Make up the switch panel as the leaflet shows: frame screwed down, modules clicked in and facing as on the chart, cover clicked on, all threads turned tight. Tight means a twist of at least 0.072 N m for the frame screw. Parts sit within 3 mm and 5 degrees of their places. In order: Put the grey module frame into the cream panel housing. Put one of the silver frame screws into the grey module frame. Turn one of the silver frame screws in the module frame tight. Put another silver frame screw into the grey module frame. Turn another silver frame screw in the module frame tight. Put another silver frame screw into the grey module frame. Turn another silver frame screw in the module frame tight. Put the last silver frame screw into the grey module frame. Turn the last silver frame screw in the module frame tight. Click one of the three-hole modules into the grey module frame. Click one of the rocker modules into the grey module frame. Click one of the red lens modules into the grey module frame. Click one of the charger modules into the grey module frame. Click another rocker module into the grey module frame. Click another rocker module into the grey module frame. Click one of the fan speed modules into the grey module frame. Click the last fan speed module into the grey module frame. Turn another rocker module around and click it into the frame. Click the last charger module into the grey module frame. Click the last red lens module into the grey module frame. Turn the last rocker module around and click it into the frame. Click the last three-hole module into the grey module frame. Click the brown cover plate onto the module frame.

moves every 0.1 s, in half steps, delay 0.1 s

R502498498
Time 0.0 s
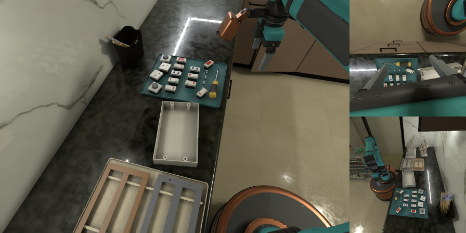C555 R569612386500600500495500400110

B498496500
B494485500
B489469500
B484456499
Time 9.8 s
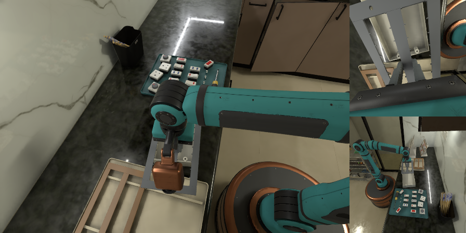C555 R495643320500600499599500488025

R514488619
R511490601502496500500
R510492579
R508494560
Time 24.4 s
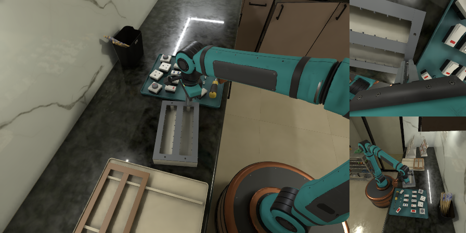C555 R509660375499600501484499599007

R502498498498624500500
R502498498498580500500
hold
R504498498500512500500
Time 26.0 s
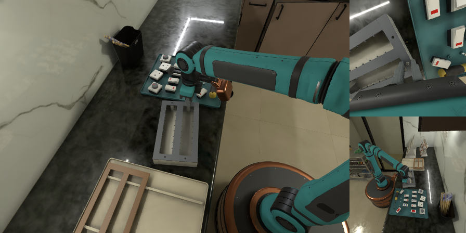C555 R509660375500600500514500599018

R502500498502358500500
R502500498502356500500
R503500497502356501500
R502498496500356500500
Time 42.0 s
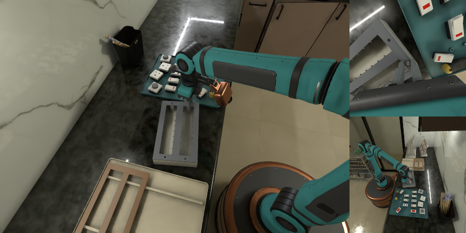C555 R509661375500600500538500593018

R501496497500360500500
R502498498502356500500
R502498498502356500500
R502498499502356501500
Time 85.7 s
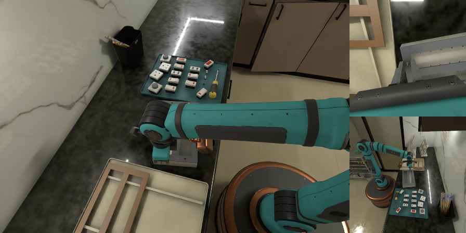C555 R485661315500600500504500600018

hold
R502498498500472500500
R502498498500428500500
R502498500500388500500
R502498500500366500500
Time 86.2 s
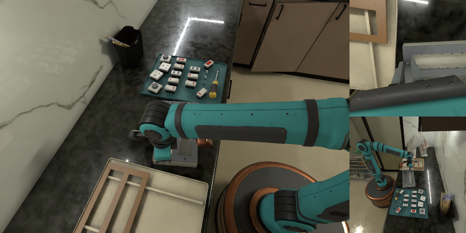C555 R485661315500600500474500597018

R502498501500358500500
R503498499500356500500
R503498500502356501500
R504498499501356502500
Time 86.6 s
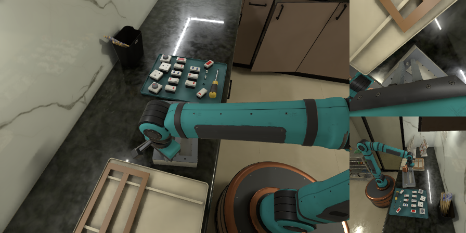C555 R485661315500600500412500548018

R503498498501356502500
R502498499500356500500
R502498500500356500500
R502498500500356500500
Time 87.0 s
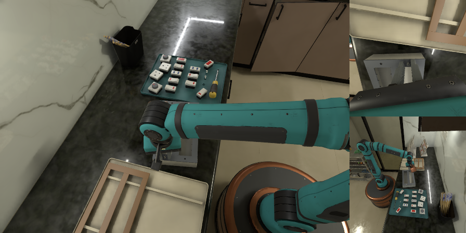C555 R485661315501600500405501469018

R503496499499356502500
R501496498499356502500
R501498498499358502500
R502498499500358500500
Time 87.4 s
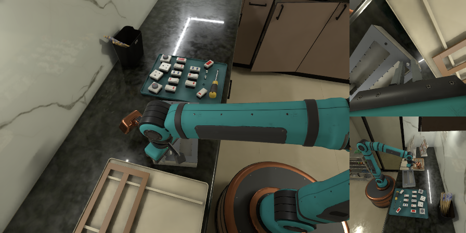C555 R485661314500600500457500410018

R502498499500358500500
R502498500500356500500
R502498500498356500500
R502498500498356500500
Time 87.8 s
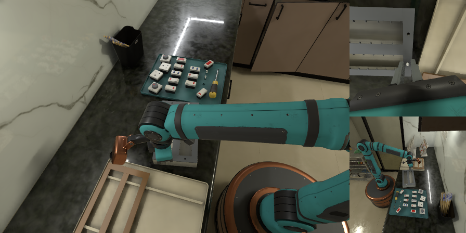C555 R485661314500600501536501407018

R502498501498356499500
R502498501500356500500
R501498499500356500500
R502498499500356500500
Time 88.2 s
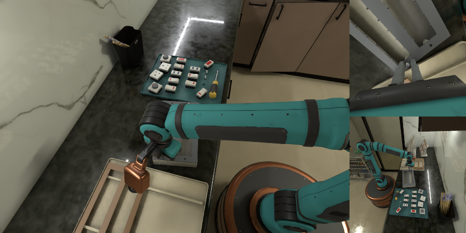C555 R485661315500600501593500462018

R502498499500356500500
R502498500500356498500
R502496500500356498500
R500496500500358498500
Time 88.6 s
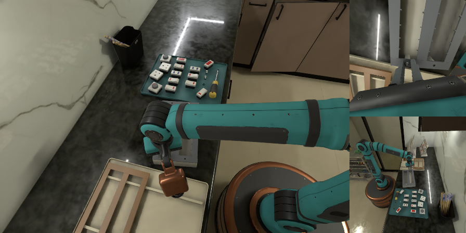C555 R485661315500600500591500541018

R500498500500364500500
R501498498500402500500
hold
hold
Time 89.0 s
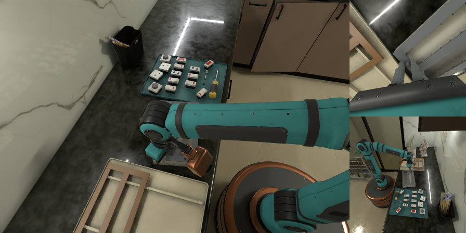C555 R485661315500600500550500586018

R502498499500496500500
hold
hold
hold
R502498499500500500482
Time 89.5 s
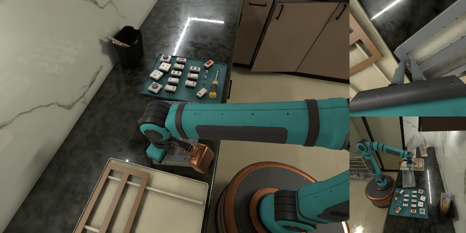C555 R485661314500600500549500587018

hold
hold
hold
R502498499500524500500
R502498499500568500500
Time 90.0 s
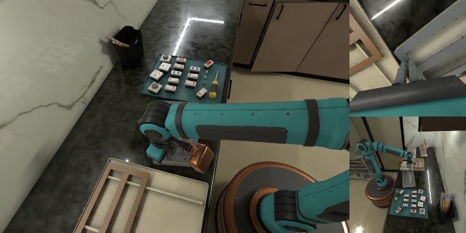C555 R485661314500600500550500586008

R502498499500608500500
R503498500500634500500
R503498500500640500500
R503498499500644500500
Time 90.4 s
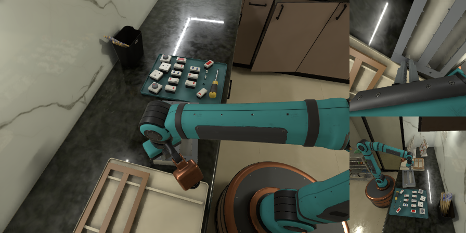C555 R485661314500600500593500537008

R502498501500644500500
R502498500500644500500
R502498500500644500500
R502498500500644502500
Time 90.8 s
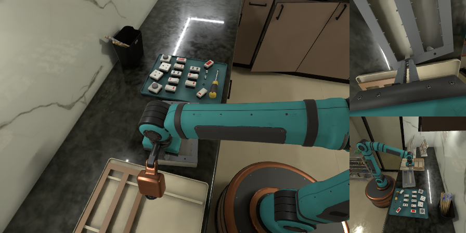C555 R485661314500600500591500458008

R503498501501644502500
R503498500501644502500
R503498500501644501500
R504498500500644500500
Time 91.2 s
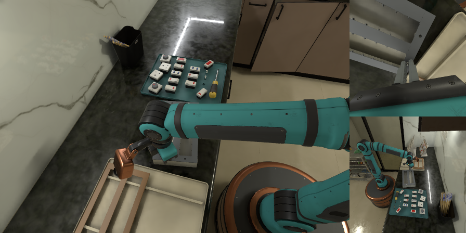C555 R485661315500600500531500405008

R504498499500644500500
R504496500500644500500
R504496500502644500500
R504496499502644499500
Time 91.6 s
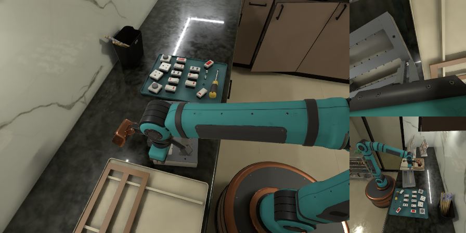C555 R485661315499600499452499412008

R504496498502644499500
R504496499502644499500
R503496500500644497500
R503496499498644499500
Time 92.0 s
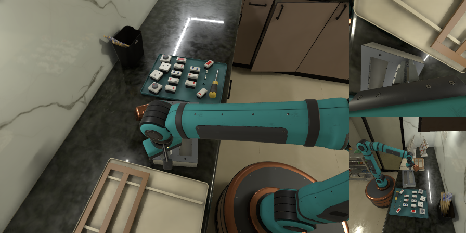C555 R485661315499600500403499474008

R502496499500644500500
R502496498500644500500
R502496500500644498500
R502496499499644498500
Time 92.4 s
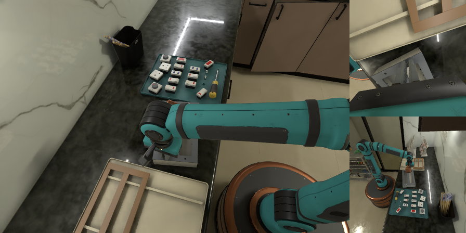C555 R485661315499600500415499553008

R502496499499642498500
R501496499500642500500
R501496498500638500500
R501496498500604500500
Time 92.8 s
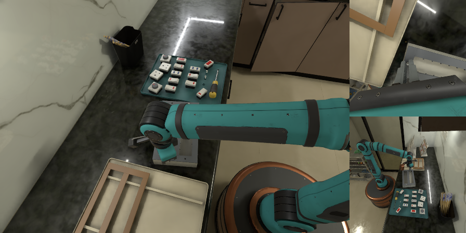C555 R485661315500600501479499598008

R500496500498560500500
hold
hold
R502496500
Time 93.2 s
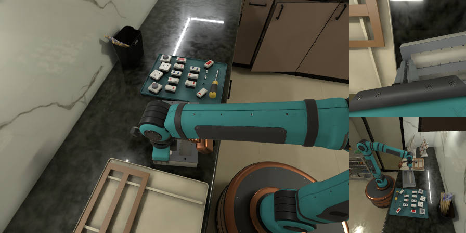C555 R485661315500600500506500600008

hold
R502496500500500502510
hold
hold
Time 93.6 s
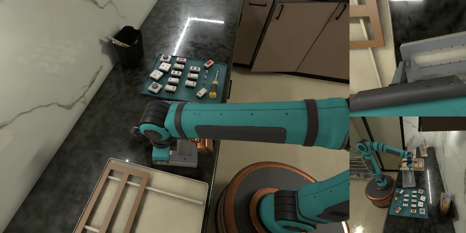C555 R485661315500600500506500600018

hold
R502498498500478500500
R502496498500434500500
R502494498500392500500
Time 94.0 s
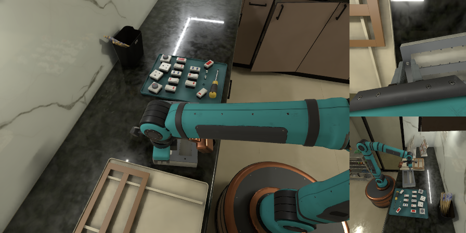C555 R485661315500600500495500600018

R502492500500364500500
R502490500502354500500
R502490501502352501500
R501490498502352501500
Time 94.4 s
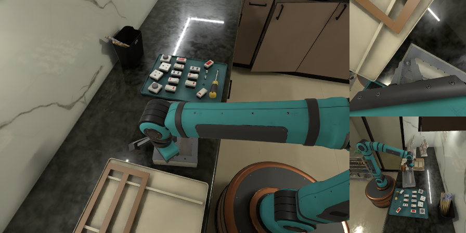C555 R485660315500600500426500567018

R501494499500352500500
R502496499500352500500
R502498499500352500500
R502496500500352502500
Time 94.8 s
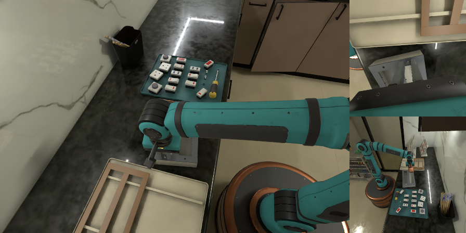C555 R485659315501600500401501489018

R502496500500352502500
R503496499499352502500
R503498499500352500500
R501498499500352500500
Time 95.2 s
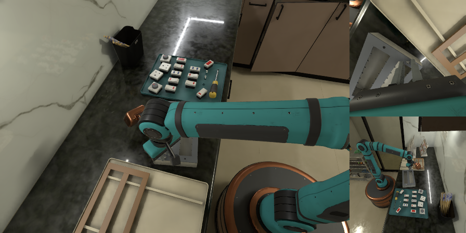C555 R485659315500600500441500419018

R502498499500352500500
R500498500498352501500
R502498500498352500500
R502498500498354500500
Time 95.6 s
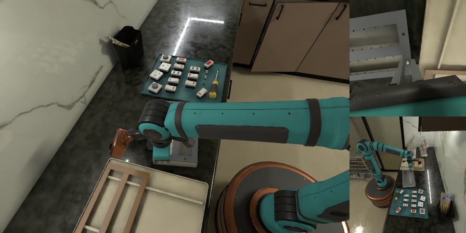C555 R485659315500600500521500402018

R502498500500354500500
R502498501500352500500
R501498498500352500500
R501498499499352499500
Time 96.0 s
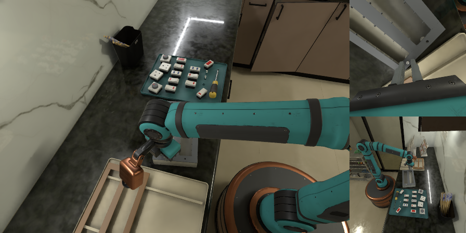C555 R485659315500600501587501450018

R502498499499352498500
R502498499499352498500
R502498500500366500500
R502498500500408500500
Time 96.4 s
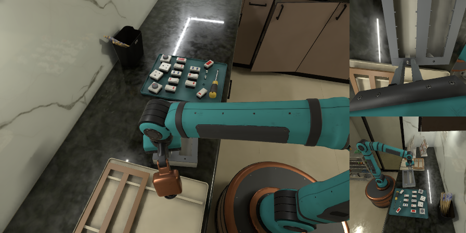C555 R485659315500600500595500530018

hold
hold
hold
hold
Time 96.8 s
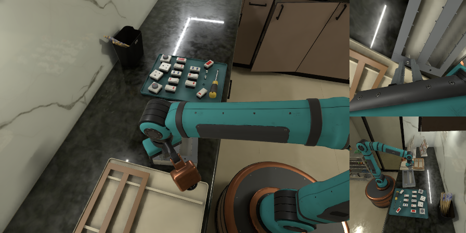C555 R485659315500600500587500549018

R501496498500500500482
hold
hold
R503500499
R503506499
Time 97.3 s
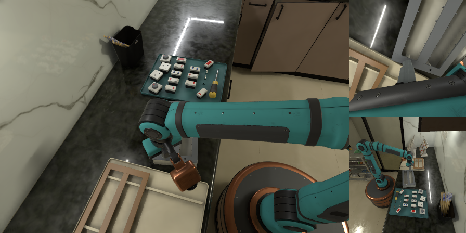C555 R485659315500600500587500549000

R503512499500522500500
R502516501500552500500
R500516500500580500500
R502520501500594500500
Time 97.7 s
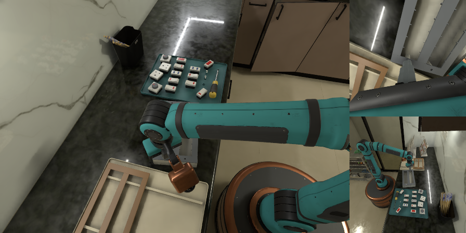C555 R485660314500600500594500535000

R502526501500598500500
R502532500500598500500
R502534500500598500500
R502536500500598500500
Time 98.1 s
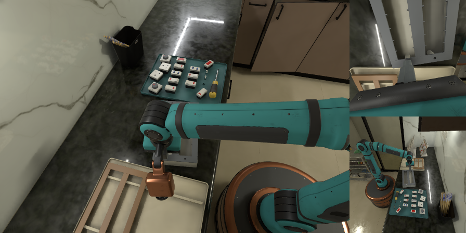C555 R485660314500600500598501481000

R502538499500598500500
R503538501499598498500
R503536501499600498500
R503538500499600498500
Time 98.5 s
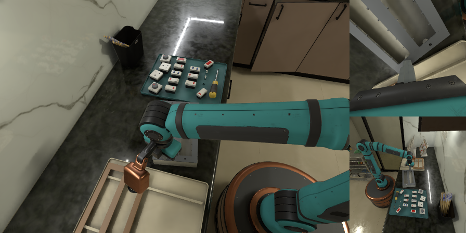C555 R485660314499600500574501433000

R503538500500600500500
R503538500500598500500
R502538501500598500500
R504538501499598497500
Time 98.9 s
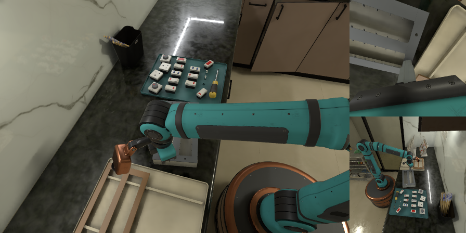C555 R485660314499600500527501404000

R504538501498598498500
R504538500500598498500
R504538500500598498500
R504538499500600498500
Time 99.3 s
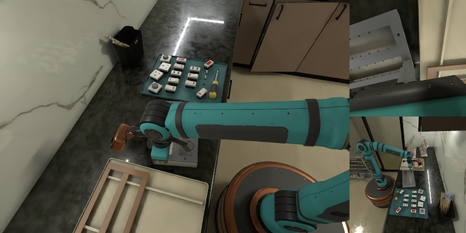C555 R485660315499600500473500404000

R504538501499600498500
R504538500501600497500
R504540499500598497500
R504538499500598497500
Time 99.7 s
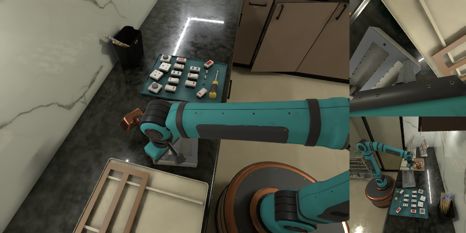C555 R485660315499600500426499433000

R503538500500598497500
R503538499499598497500
R504540500499598497500
R504540499499598498500
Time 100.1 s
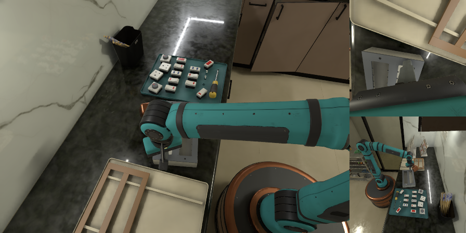C555 R485660315499600500402499482000

R504538498498600498500
R504538498498600496500
R504538497499600496500
R504538499499598496500
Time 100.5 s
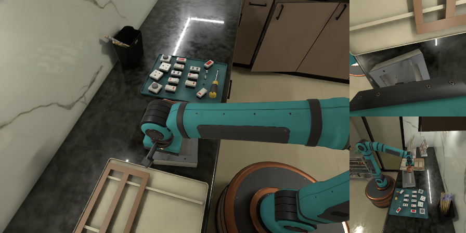C555 R485660315498600500407498537000

R504540498498598496500
R503540498498598497500
R503538497497600497500
R501538498498600496500
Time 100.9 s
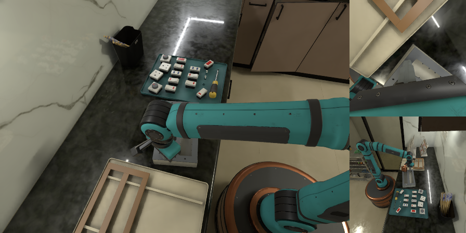C555 R485660315499600501440499580000

R501540498499594497500
R501540498499584497500
R501538498498566499500
R500538498498550500500
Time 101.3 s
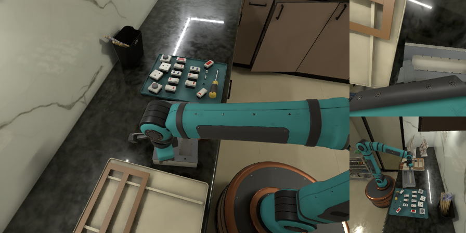C555 R486660315499600501486499599000

R500538498498532498500
R500538498498518498500
hold
hold
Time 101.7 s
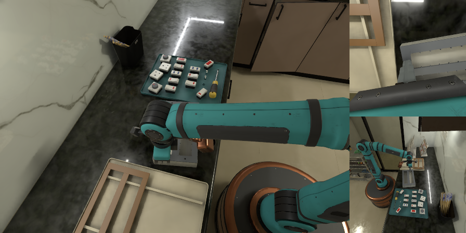C555 R486660315499600501504500600000

hold
R500502498
R500504498
R500492498
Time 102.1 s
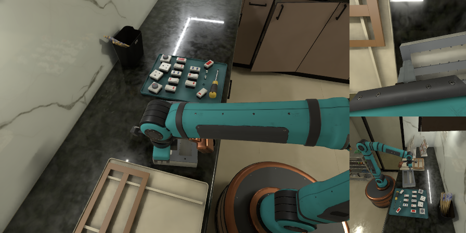C555 R486660315500600500505500600000

R500478498500500500522
R502476498
hold
hold
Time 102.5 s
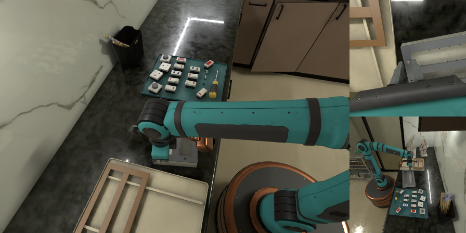C555 R485658314500600500505500600022

hold
hold
R507482516
R516470535
R531470571500492502500
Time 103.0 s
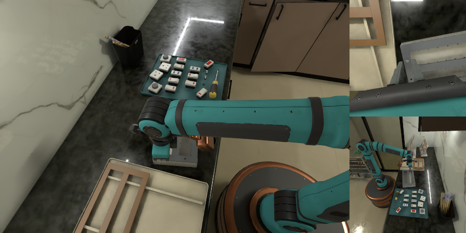C555 R486656317500600500505500600022

R547482604500482500500
R557492632500460500500
R564496647500440500500
R566498653502420500500
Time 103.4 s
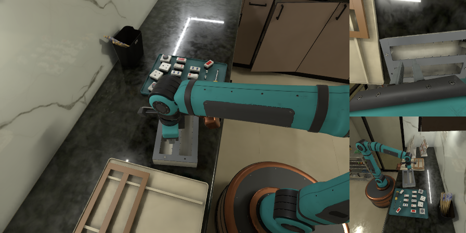C555 R494653335500600499487501599022

R568498656502408500500
R568498657502402500500
R569498658503400499500
R570498657503400499500
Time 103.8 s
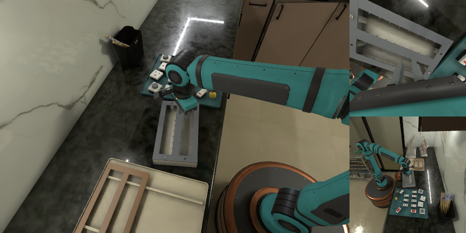C555 R504653360500600498439501579022

R569500657504400501500
R569498656504398501500
R567498656503398500500
R568498657503400501500
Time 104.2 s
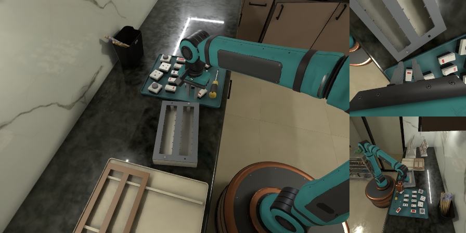C555 R515653386499600499406500534022

R568498654502404499500
R565500646502418500500
R561502636504434500500
R552506617502456500500
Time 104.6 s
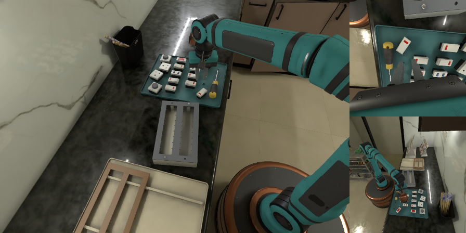C555 R525654410500600499401500486022

R543512595502474500500
R529522565
R518528537
R508522517
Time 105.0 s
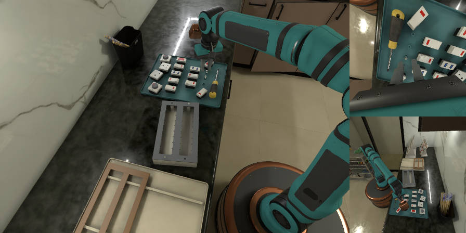C555 R531657423500600499403500474022

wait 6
R503496497
hold
hold
hold
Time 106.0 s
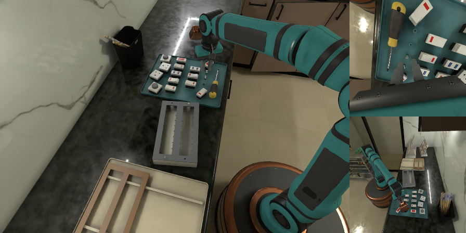C555 R531659423500600500403500475022

R501498498
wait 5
R503518497
R505538495
R505552495
R503548497
